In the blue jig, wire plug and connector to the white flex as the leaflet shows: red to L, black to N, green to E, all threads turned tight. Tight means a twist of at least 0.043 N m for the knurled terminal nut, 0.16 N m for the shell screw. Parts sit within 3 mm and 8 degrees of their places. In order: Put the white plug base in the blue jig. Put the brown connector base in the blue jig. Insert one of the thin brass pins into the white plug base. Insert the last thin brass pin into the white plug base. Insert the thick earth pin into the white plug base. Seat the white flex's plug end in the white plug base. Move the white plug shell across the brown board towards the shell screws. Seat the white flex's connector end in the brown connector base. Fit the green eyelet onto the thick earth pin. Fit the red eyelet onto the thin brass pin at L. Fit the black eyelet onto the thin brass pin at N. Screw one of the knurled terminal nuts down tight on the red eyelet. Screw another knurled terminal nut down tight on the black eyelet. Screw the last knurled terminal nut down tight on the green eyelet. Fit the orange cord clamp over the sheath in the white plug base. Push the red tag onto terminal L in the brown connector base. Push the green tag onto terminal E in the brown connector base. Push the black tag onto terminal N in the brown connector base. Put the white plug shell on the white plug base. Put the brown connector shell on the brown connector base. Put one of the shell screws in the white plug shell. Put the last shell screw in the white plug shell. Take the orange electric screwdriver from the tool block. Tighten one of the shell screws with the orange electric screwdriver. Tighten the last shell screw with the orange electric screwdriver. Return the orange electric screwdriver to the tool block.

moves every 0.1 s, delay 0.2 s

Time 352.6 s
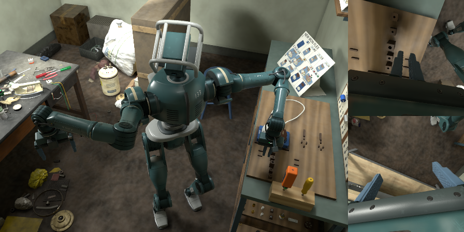C544 R383733427501600500594499535110e456689414 L616790472500600501406500534014e636719543

hold
hold
hold
hold
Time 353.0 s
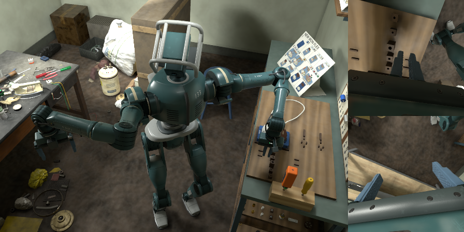C544 R384733428500600500594500535110e456689414 L616790473500600500406500534014e636719544

hold
L500490500
L500478500
L500466500
L500460500
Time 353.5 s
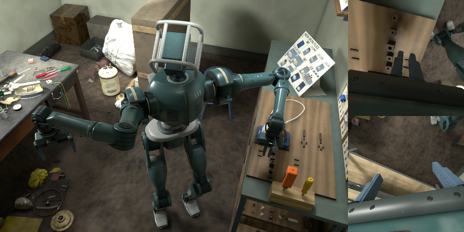C544 R384733428500600500594500535110e456689414 L616785473500600500406500534014e635719544

L499457500
L499456501
L500456501
L501458497500500500540
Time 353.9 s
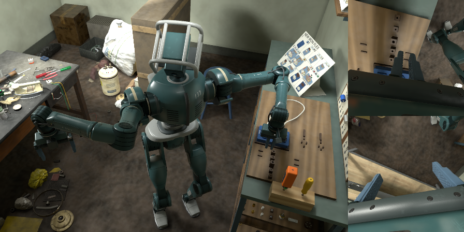C544 R384733428500600500594500535110e456689414 L616770473500600500406500534014e635718545

L504470483500500500540
L508484468501500500540
L510495457501500500540e504484460
L510500451500500500532e501483455
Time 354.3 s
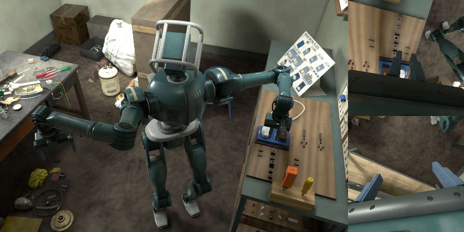C544 R384733428500600500594500535110e456689414 L617754468500600500406500534028e637714537

L509499448
L507497447
L507496447499499500500
L507496448
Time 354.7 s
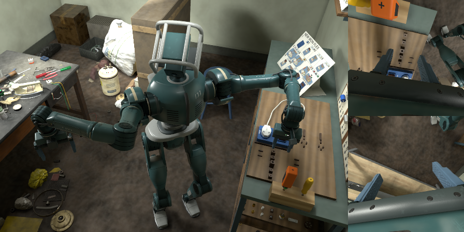C544 R384733428500600500594500535110e456689414 L622753445500600501406500534064e636707517

L506496451
L505497457
L504497469
L503498480
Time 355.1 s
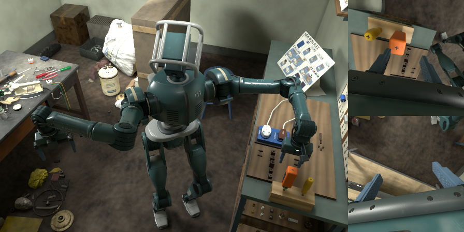C544 R384733428500600500594500535110e456689414 L624752426499600501406499533064e631705498

L502500490
hold
hold
hold
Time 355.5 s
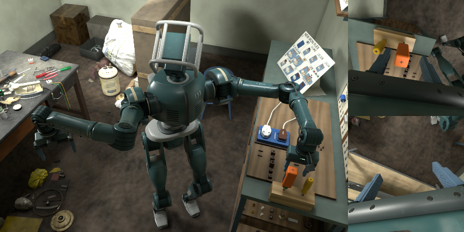C544 R384733428500600500594500535110e456689414 L625751419500600500406500533064e629705493

hold
L502504504
L504509509
L506513513
L507513514e507504516
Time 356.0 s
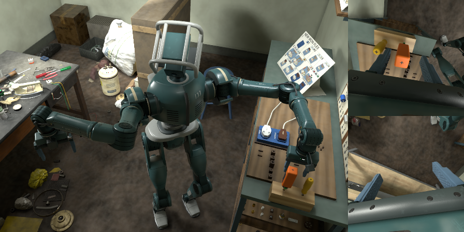C544 R383733428500600500594500535110e456689414 L626752420500600500406500533064e630705495

L506511512e505500512
L504508508e503500508
L501504504e502503504
Le501503501
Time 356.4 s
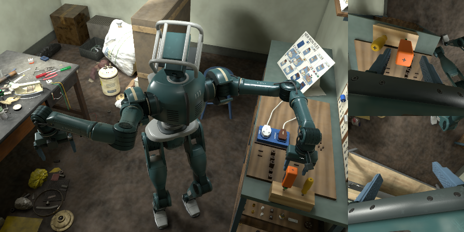C544 R384733428500600500594500535110e456689414 L628757425500600500406500533064e632706501

L500500500
hold
L500501500
L501506503500499500500
L503511505500498500500
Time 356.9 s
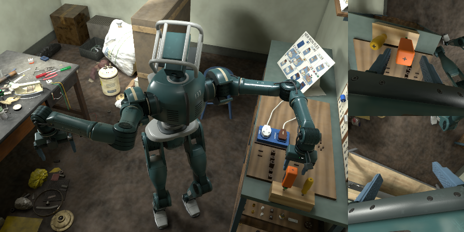C544 R384733428500600500594500535110e456689414 L628758426500600500406500533064e633707501

L503516504
L501520501
L500522500
L500522500
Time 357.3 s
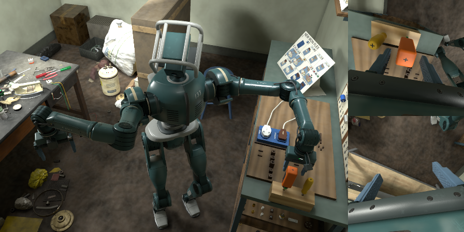C544 R384733428500600500594500535110e456689414 L629764427500600500405500531064e633710502

L500521500
L500521500
L500518500
L500513500
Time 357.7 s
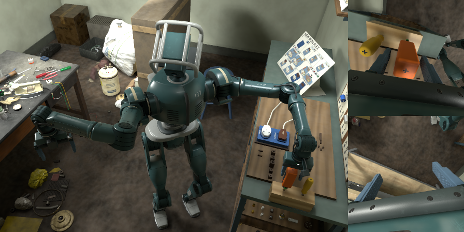C544 R384733428500600500594500535110e456689414 L629774427500600500405500531064e634713502

L500507500
hold
hold
L500500500500500500460
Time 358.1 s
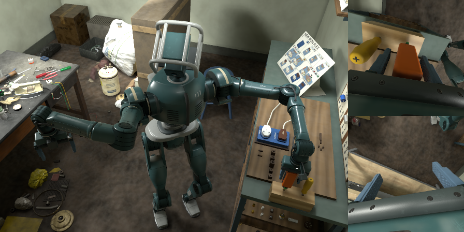C544 R384733428500600500594500535110e456689414 L629777428500600500405500531064e634714502

L500500500500500500460
L500500500500500500460
L500499500500500500460
L500499500500500500460
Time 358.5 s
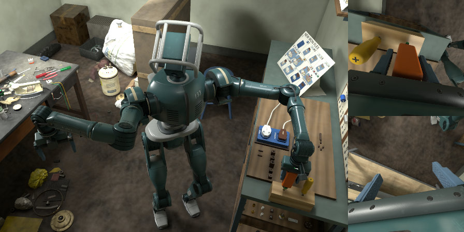C544 R384733428500600500594500535110e456689414 L629777428500600500405500531047e634714502

L500500500500500500490
L500500500500500500490
L500500500500500500490
hold
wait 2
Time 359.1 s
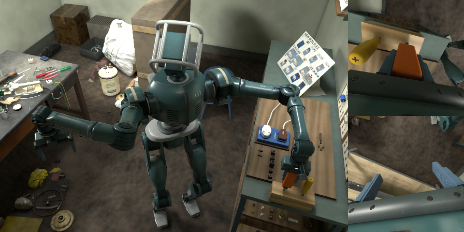C544 R384733428500600500594500535110e456689414 L629777428500600500405500531042e634714502

hold
L500491500
L500481500
L500474500e499488500
L500472500
L500472500
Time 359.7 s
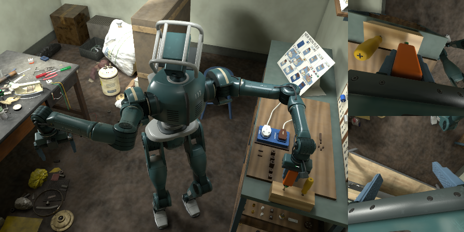C544 R384733428500600500594500535110e456689414 L629770428499600500405499531042e634712502

L500472500
L500471500
L499468502
L499468509
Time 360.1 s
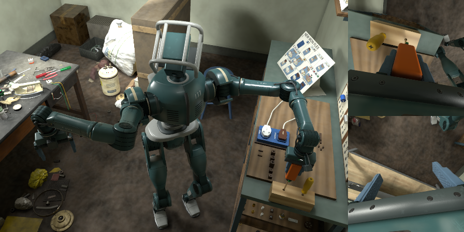C544 R384733428500600500594500535110e456689414 L629760428500600500405500531042e633708502

L499471519
L499482536
L499493550
L499499557
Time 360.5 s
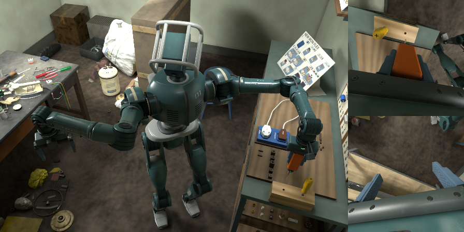C544 R384733428500600500594500535110e456689414 L628748435500600500405500531042e635705510

L499500557
L498500557
L498500557
L498500557501501500500
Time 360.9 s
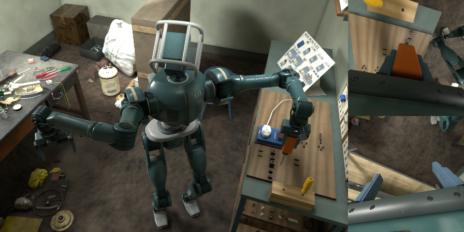C544 R384733428500600500594500535110e456689414 L628748459500600500405500531042e637711532

L498500557
L498500557
L498500557e481525548
L498500557e477525546
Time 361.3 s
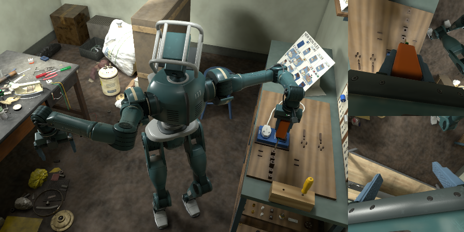C544 R384733428500600500594500535110e456689414 L627748483500600500405500532042e633719554

L498500557e471516548
L498500557e464505551
L498500554e460500550
L499503541e464495539
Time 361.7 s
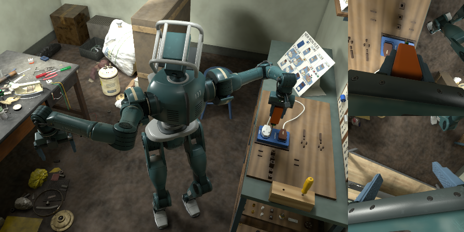C544 R384733428500600500594500535110e456689414 L626749507500600499405500532042e620727575

L500507527e472494527
L500509513501501500500e482493517
L500509505e490494509
L500506501e496494503
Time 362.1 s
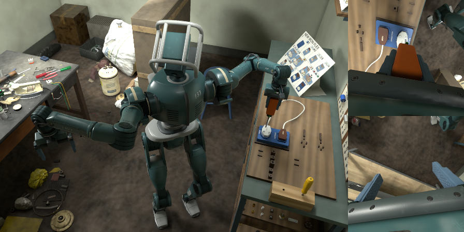C544 R384733428500600500594500535110e456689414 L626751520499600500406499533042e608725587

L500502500e499498501
hold
hold
L500502499
L499504498e498494503
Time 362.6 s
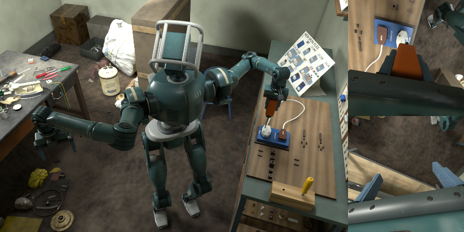C544 R384733428500600500594500535110e456689414 L626753520499600500406499533042e607723588

L499506499500500499500e495492505
L499506500e495492504
L500506500e496492503
L500505500e495491503
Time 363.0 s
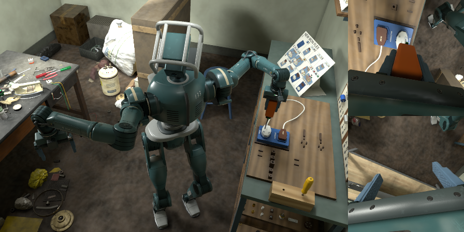C544 R384733428500600500594500535110e456689414 L625756520500600500406500533042e605721589

L500503500e498496502
hold
hold
hold
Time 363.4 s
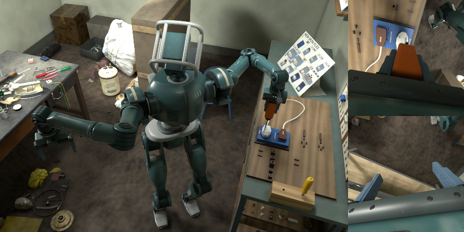C544 R384733428500600500594500535110e456689414 L625758520500600500406500533042e604719590

hold
L500501499
L500503500
L500504500
L500504500
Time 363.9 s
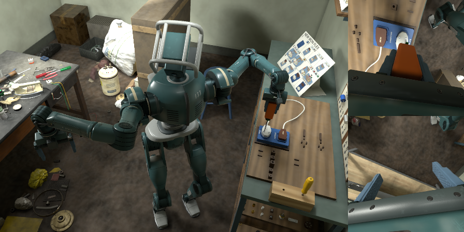C544 R384733428500600500594500535110e456689414 L625758519500600500406500533042e604719590

hold
L501504500
hold
hold
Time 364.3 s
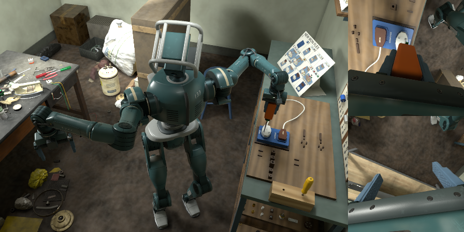C544 R383733428501600500594500535110e456689414 L625759519500600500406500533042e604719590

L501503500
hold
hold
hold
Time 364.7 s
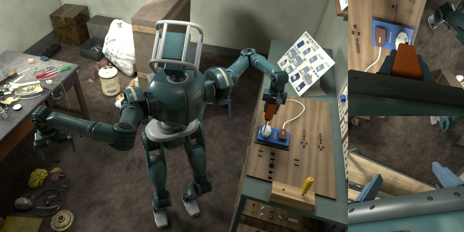C544 R383733428500600500594500535110e456689414 L625759519500600500406500533042e604719590

hold
L501504500
hold
hold
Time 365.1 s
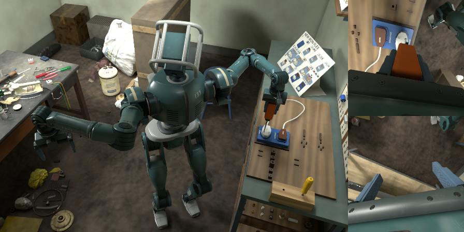C544 R383733428500600500594500535110e456689414 L625759519500600500406500533042e604719590

L501503500
hold
hold
hold
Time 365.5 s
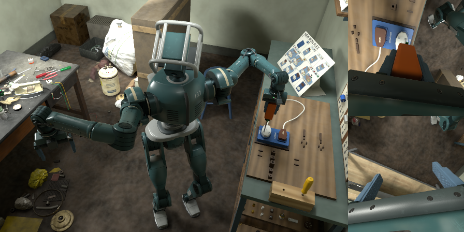C544 R383733428500600500594500535110e456689414 L625759519499600500406499533042e604719590

L501504500
hold
hold
hold
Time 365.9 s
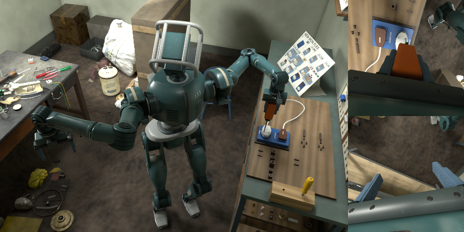C544 R383733428501600500594500535110e456689414 L625759519500600500406500533042e604719590

L501503500
hold
hold
L501503500
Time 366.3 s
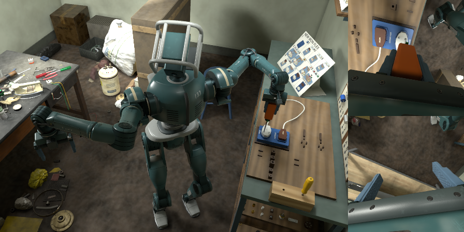C544 R383733428500600500594500535110e456689414 L625759519500600500406499533042e604719590

hold
L501504500
hold
hold
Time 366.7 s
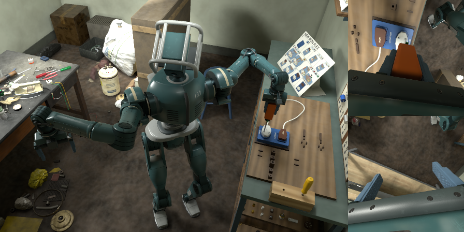C544 R383733428501600500594500535110e456689414 L625759519500600500406499533042e604719590

L501503500
hold
hold
hold
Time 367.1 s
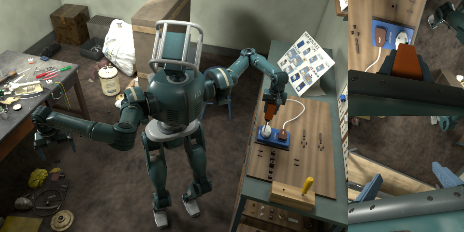C544 R383733428500600500594500535110e456689414 L625759519499600500406499533042e604719590

L501504500
hold
hold
hold
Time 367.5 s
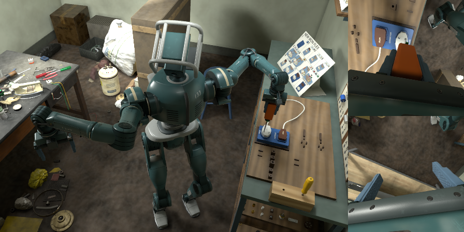C544 R383733428501600500594500535110e456689414 L625759519500600500406500533042e604719590

hold
hold
hold
hold
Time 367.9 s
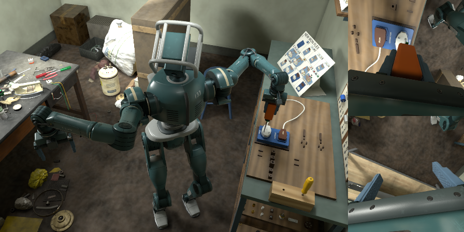C544 R383733428501600500594500535110e456689414 L625759519500600500406499533042e604719590

hold
hold
hold
hold
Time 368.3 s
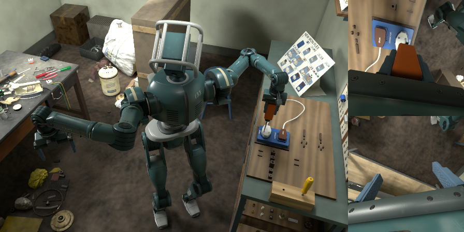C544 R383733428500600500594500535110e456689414 L625760519499600500406499533042e604719590

hold
hold
hold
L500504500
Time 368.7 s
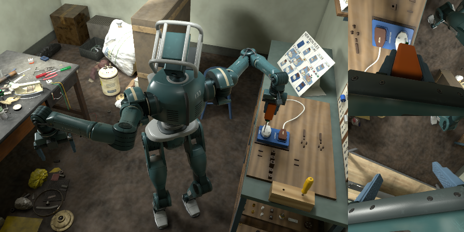C544 R383733428500600500594500535110e456689414 L625760519499600500405499532042e604719590

L501504500
hold
L501503500
hold
hold
